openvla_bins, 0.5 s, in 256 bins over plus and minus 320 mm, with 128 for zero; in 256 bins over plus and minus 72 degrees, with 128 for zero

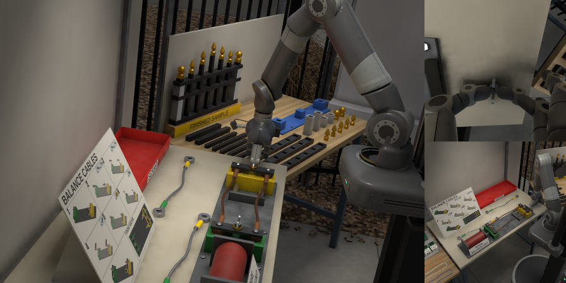R 145 80 2245, -12 88 45, 16 -43 89, 10, tips 0 -20 159, 30 94 176, 0 13 160, -30 95 177. Camera 1751, 13 -92 -38

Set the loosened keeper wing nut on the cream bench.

128 128 128 128 128 128 31 128 123 130 128 128 128 128 135 131 128 128 128
